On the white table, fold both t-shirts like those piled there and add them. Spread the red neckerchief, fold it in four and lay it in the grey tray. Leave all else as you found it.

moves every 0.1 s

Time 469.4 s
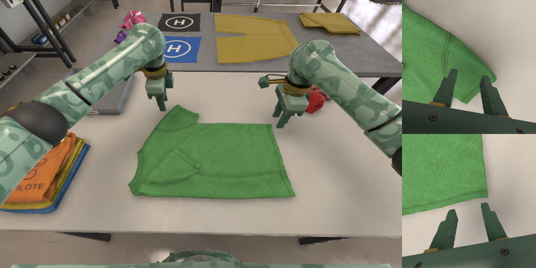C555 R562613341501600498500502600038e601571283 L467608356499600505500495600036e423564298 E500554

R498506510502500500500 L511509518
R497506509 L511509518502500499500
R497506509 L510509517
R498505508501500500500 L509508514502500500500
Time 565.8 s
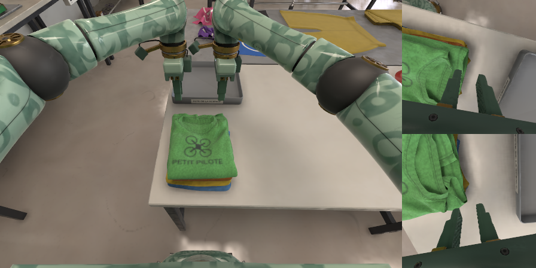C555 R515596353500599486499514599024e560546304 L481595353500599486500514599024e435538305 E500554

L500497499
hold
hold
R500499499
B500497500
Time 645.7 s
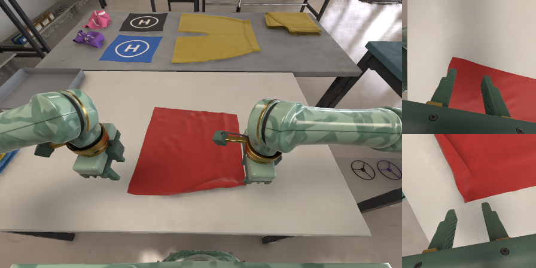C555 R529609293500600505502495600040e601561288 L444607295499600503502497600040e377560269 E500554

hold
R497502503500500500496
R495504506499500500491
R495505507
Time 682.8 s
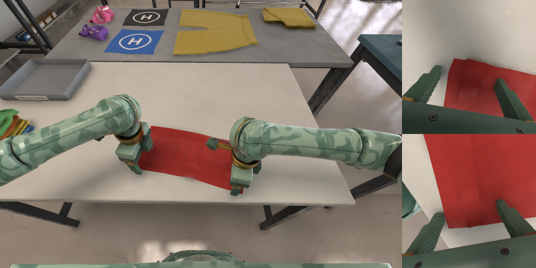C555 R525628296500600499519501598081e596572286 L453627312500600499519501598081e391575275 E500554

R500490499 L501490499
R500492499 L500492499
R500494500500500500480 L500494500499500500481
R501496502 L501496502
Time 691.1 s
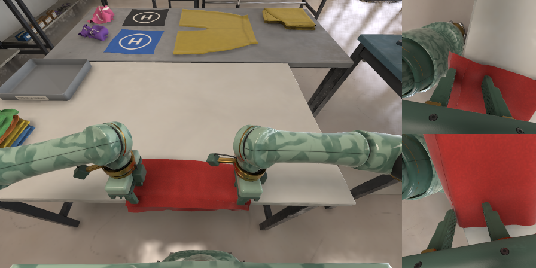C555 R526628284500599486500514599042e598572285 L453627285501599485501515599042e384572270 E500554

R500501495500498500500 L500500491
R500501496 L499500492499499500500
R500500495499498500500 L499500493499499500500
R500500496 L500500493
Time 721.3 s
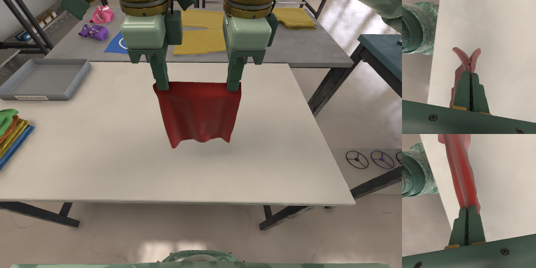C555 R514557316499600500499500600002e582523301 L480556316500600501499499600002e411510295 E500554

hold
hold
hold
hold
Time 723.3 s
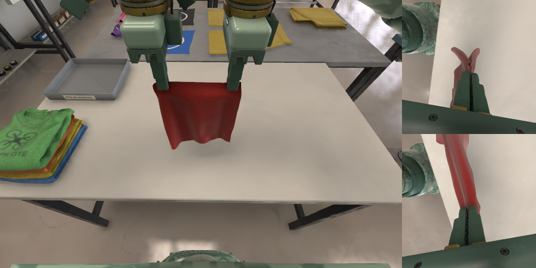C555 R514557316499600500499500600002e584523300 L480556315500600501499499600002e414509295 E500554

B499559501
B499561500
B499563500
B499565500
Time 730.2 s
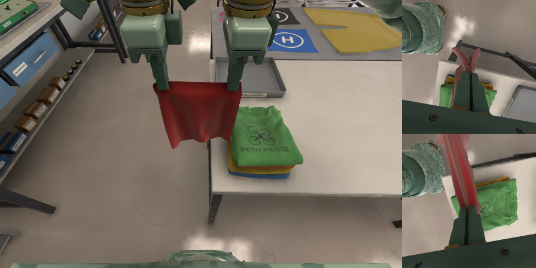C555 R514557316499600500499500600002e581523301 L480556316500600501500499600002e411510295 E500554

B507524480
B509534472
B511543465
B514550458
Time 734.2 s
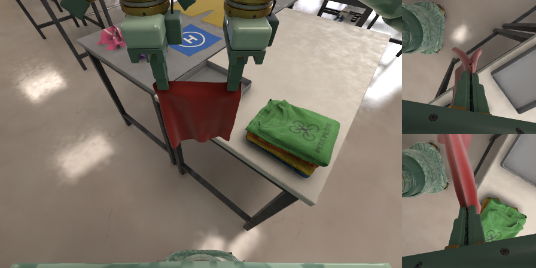C555 R514557316499600500499500600002e581523300 L480556316500600501499499600002e411509295 E500554

B526536459
B527537459
B527538458
B527538458
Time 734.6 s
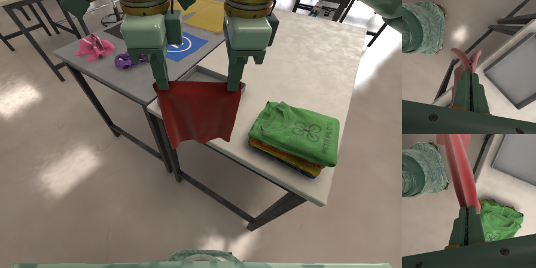C555 R514557316499600500499500600002e582523300 L480556316500600501499499600002e411509295 E500554

B528538458
B528538458
B527538458
B527538458
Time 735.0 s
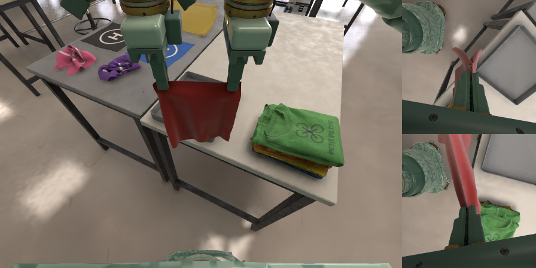C555 R514557316499600500499500600002e582523300 L480556316500600501499499600002e411509295 E500554

B527537459
B526536460
B525535461
B525535461
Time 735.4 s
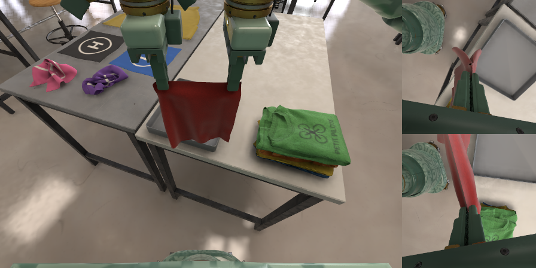C555 R514557316499600500499500600002e581523300 L480556316500600501499499600002e411509297 E500554

B525534462
B524533464
B523532465
B522531466
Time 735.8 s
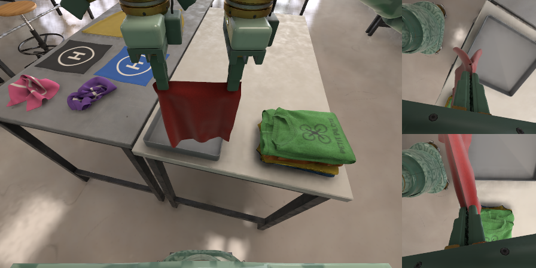C555 R514557316499600500499500600002e582523300 L480556316500600501499499600002e411509295 E500554

B520529468
B519528470
B518526471
B517524473
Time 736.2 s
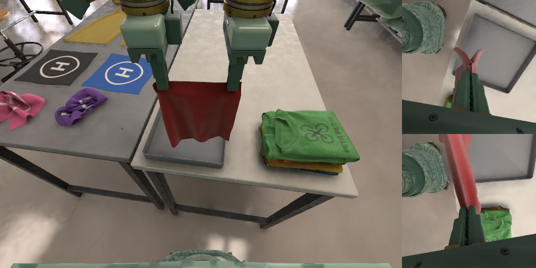C555 R514557316499600500499500600002e581523300 L480556316500600501499499600002e411509297 E500554

B516523475
B515521477
B513519480
B511516482
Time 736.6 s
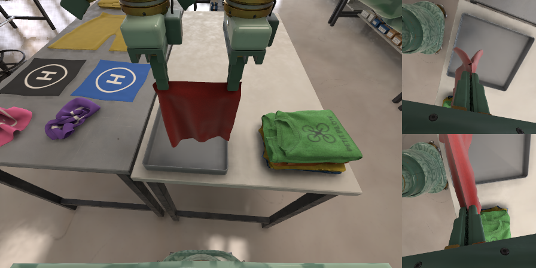C555 R514557316499600500499500600002e582523300 L480556316500600501499499600002e411509295 E500554

B510514484
B509513486
B507510489
B505508492
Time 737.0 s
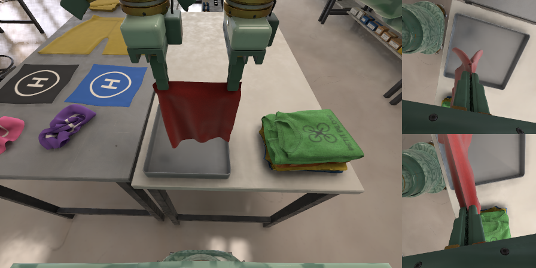C555 R514557316499600500499500600002e582523300 L480556316500600501499499600002e411509295 E500554

B504506494
B502503496
hold
hold
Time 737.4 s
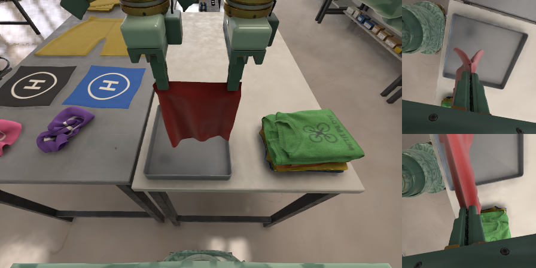C555 R514557316499600500499500600002e582523300 L480556316500600501499499600002e411509295 E500554

hold
hold
hold
hold
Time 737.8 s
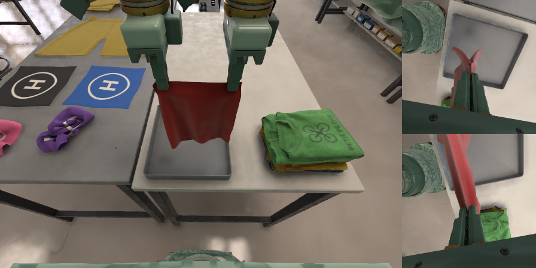C555 R514557316499600500499500600002e582523300 L480556316500600501499499600002e411509295 E500554

hold
hold
hold
hold
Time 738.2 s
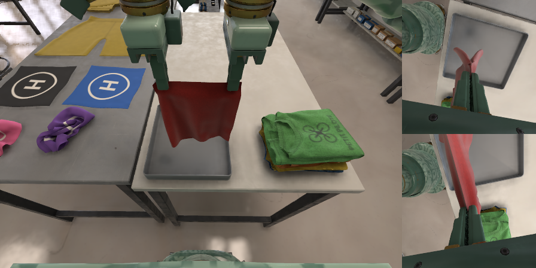C555 R514557316499600500499500600002e582523300 L480556316500600501499499600002e411509295 E500554

hold
hold
R500500499 L500500499
R499502495 L499502495499500500500
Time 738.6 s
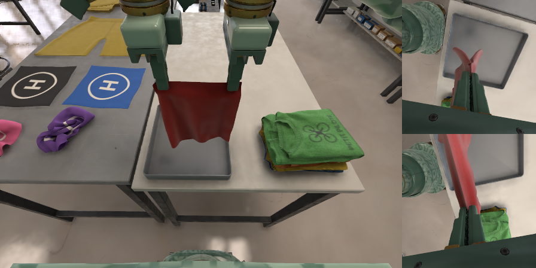C555 R514557316499600500499500600002e582523300 L480556316500600501499499600002e411509295 E500554

R499504490499500500500 L498505490
R498506488498500500500 L498506488498500500500
R498506487498500500500 L498506487
R498507487498500500500 L497506487498500500500
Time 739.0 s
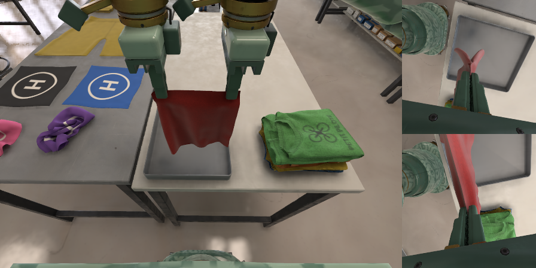C555 R513559312499600498499502600002e582524301 L480558311500600499499501600002e410510294 E500554

R497507487498500500500 L497507487498500500500
R497508487498500500500 L497508487497500500500
R497508487498500499500 L497508487497500500500
R497508486497500499500 L496509486497500500500
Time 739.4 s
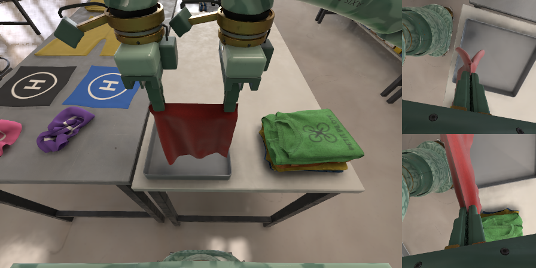C555 R512563307500600495499505600002e582525301 L478562306500600495499505600002e407512294 E500554

R496508485 L496509486
R496509485498500500500 L496509486498500501500
R496510486498500500500e497510502 L496509486497500501500
R496510486497501500500 L496510486497500500500
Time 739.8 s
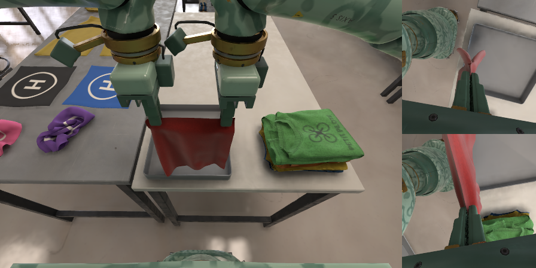C555 R510567301500600492499508600002e581528302 L477566300500600492499508600002e405514294 E500554

R495510486497501500500 L495510486497500500500
R494510484 L494511485497501500500
R494510483498500500500 L493511484497501500500
R493510482497501500500 L492511483497501500500
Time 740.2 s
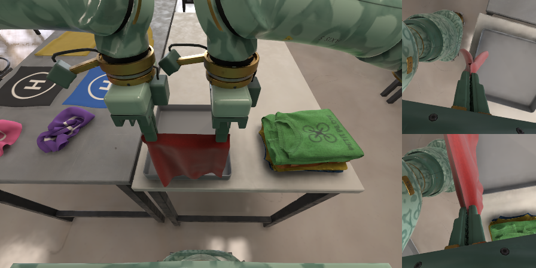C555 R508571295500599489499511599002e579531302 L475570295500599489499511599002e402517293 E500554

R492511483496501500500 L492511483497501500500
R493512484 L493512485497501500500
R495513486497500500500 L494513488497501500500
R497514491 L496515492
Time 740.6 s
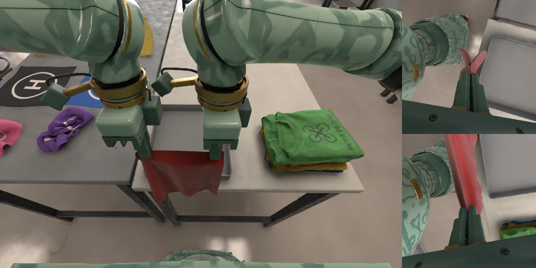C555 R505576288500599485500515599002e576534303 L471576288500599484501516599002e399520292 E500554

R498516496498501500500e498519501 L498517496498500500500
R499518499 L499518499
R500518502 L500517502
R501512506 L500511506
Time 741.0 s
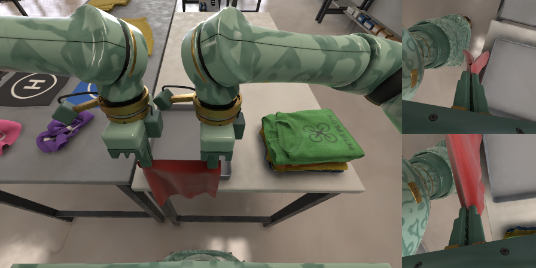C555 R505583287500598483501517598002e575541303 L471583287500598482501518598002e399526293 E500554

R501507510 L500506511
R500503516 L500503517
R500502521 L500502521
R500502523 L500501523
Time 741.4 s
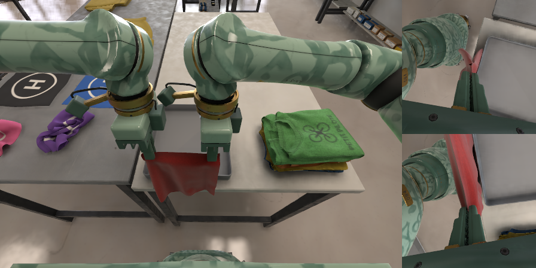C555 R505586294500598483501517598002e576543303 L471585294500598482501518598002e399528294 E500554

R501502522 L500502522
R501502520 L500503520
R500503519e498507499 L500503519e504508503
R500503519 L500503518
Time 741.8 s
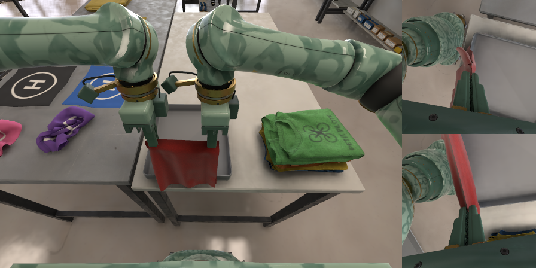C555 R505587301500598483501517598002e575545303 L471586302500598482501518598002e401530295 E500554

R500504518 L500504518
R500504517 L501504517
R500505517 L501504516
R500505516 L500505515
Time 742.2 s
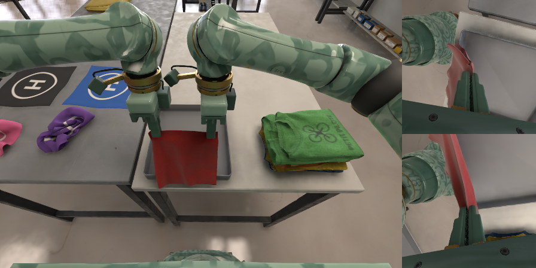C555 R505589310500598483501517598002e574547303 L471589311500598482501518598002e403532296 E500554

R500505515 L500506515
R500506514500500500500 L500507514
R501507513 L500507514500500500500
R501508513 L500507513
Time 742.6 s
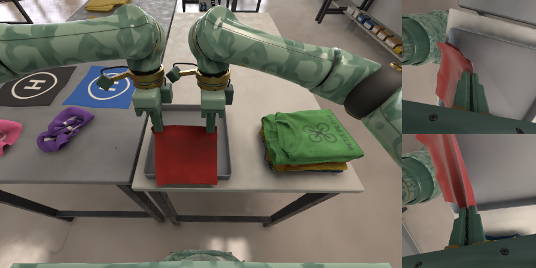C555 R505592316500598482501518598002e572549303 L471592317500598482501518598002e405535297 E500554

R500508512500500500500 L500508512
R500508511 L500508511500500500500
R500508511 L500509510
R500509511500500500500 L500509510
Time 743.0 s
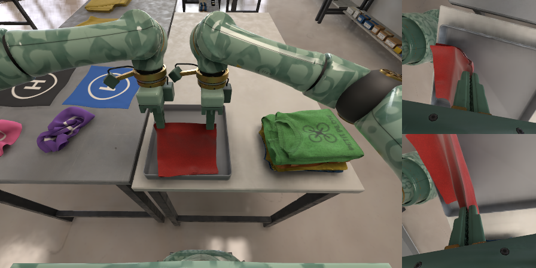C555 R505595321500598482501518598002e570551303 L471595321500598481501519598002e407537298 E500554

R500509510e495511499 L500509510500500500500
R500509509 L500509509
R500508508500500500500 L500508508
R501505504 L500504505500500500500
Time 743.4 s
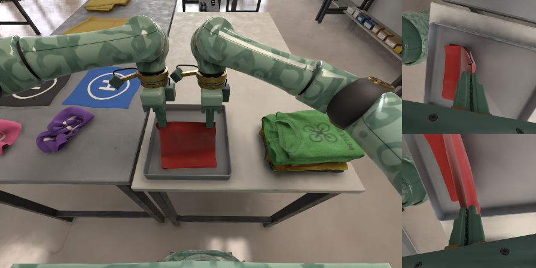C555 R505599325500598481501519598002e568555302 L471599326500598481501519598002e409540299 E500554

R501502501
hold
L500500499
hold
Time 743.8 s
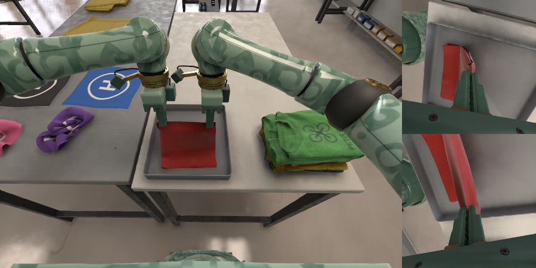C555 R505600326500598481501519598002e568555302 L471599326500598481501519598002e410540299 E500554

R500499499
hold
R500500500 L500500500
R500502503499501500500 L500502503
R500505506 L500505506
